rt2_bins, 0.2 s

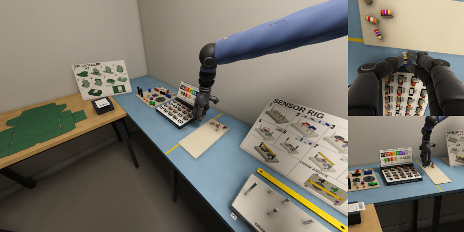R 723 -60 83, 0 -1 -100, -80 61 0, 3, tips 0 -15 176, 15 10 178, -15 10 178. Camera 141 9 540, 77 13 -62, 16 -99 0

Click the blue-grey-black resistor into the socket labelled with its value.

0 127 167 129 132 133 122 255 128 127 129 128 128 127 128 128 128
